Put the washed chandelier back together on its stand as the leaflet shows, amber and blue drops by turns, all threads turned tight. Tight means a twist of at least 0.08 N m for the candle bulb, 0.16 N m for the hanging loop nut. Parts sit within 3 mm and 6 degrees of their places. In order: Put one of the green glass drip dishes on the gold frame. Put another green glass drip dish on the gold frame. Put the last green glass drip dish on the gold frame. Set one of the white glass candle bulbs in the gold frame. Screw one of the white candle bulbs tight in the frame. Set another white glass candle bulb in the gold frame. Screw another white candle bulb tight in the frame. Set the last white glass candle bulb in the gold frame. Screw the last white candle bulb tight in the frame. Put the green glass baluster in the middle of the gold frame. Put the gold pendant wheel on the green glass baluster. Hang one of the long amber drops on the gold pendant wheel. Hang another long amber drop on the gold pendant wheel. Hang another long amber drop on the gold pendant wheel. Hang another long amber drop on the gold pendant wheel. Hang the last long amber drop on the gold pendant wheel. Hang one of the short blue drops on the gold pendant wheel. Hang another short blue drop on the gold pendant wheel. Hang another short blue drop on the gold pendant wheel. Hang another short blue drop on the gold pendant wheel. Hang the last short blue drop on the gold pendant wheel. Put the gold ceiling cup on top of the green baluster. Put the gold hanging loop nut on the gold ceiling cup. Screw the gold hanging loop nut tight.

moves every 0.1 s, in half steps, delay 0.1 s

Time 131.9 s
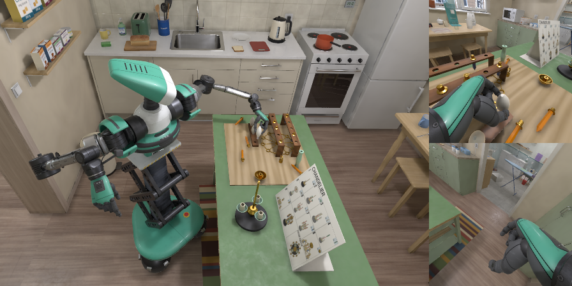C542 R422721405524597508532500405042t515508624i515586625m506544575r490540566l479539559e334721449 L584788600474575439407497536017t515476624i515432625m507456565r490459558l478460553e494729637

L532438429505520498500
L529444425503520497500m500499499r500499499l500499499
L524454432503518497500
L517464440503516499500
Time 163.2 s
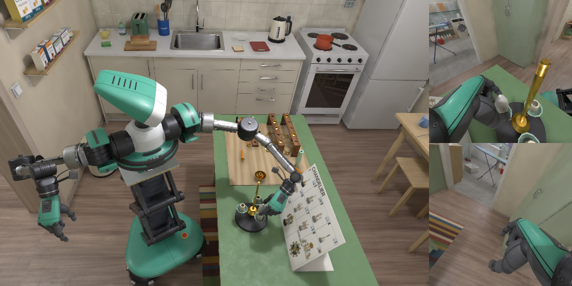C542 R386721380525597502505500400042t515508624i515586625m506544575r490540566l479539559e313721446 L569777444452587514529500596027t515482624i515425626m506457574r490460566l478461560e550719521

L500500502500460500500
L500500504500460500500
L500498502498462500500
L500500502498466500500
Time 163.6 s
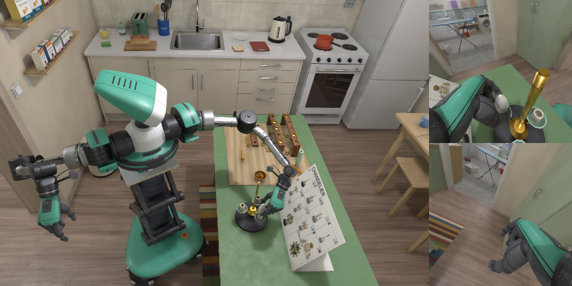C542 R386721380525597502505500400042t515508624i515586625m506544575r490540566l479539559e313721446 L569777444450587499498500600027t515482624i515425626m506457574r490460566l478461560e549718536

L500500502500472500500
L500500502500478502500
L500500502500484500500
L500500502500492500500
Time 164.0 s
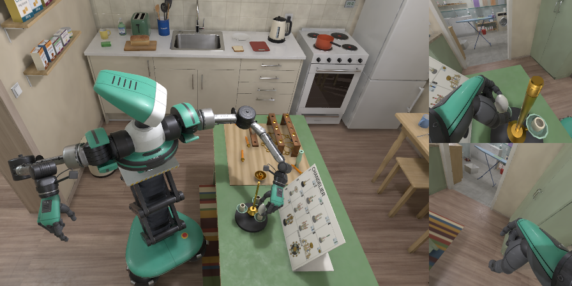C542 R386721380525597502505500400042t515508624i515586625m506544575r490540566l479539559e313721446 L569778444450586490482500598027t515482624i515425626m506457574r490460566l478461560e548717543

hold
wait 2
Lt500495500i500506500
hold
Lt500495500i500506500
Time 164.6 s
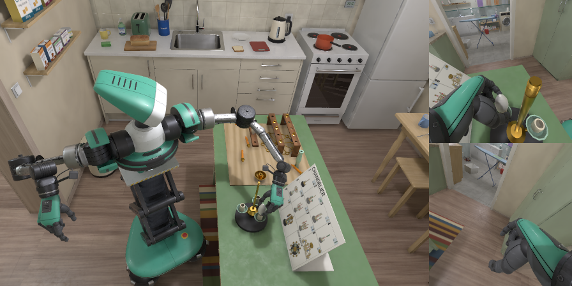C542 R386721380525597502505500400042t515508624i515586625m506544575r490540566l479539559e313721446 L569777444450586490481500598026t515481625i515426626m506457574r490460566l478461560e548717543

Lt500496500i500506500
Lt500496500i500501500
L500500500t500496500
Lt500495499i501508498
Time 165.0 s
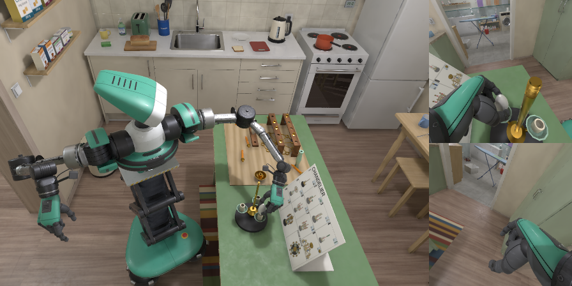C542 R386721380525597502505500400042t515508624i515586625m506544575r490540566l479539559e313721446 L569777444450586490481500598017t516475625i515430626m506456574r490460566l478461560e548717543

Lt501485496i503520495m500500498r500500498l501499498
Lt502475492i504529490m500500497r500500497
Lt502473490i504529489m500500497l501499497
L500500500500504500500t502472490i504529489m500500497r500500497
L500500500500508500500m500500497r500500497l501500498
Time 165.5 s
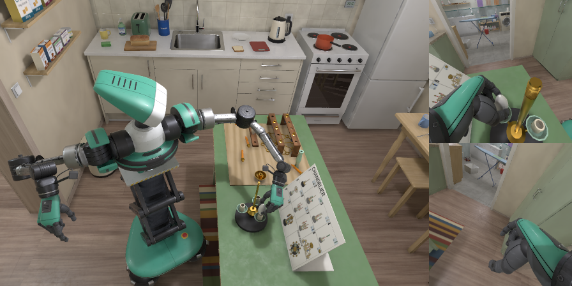C542 R386721380525597502505500400042t515508624i515586625m506544575r490540566l479539559e313721446 L569777444450586490482500598015t515474624i515433625m506456570r490460563l479460557e548717543

L502500500500516500500m500500497l500500498
L500500500500524500500m500500497r500500497l500500498
L500500500500532500500
L500500500500534500500m500500497r500499497l500499498e509500451
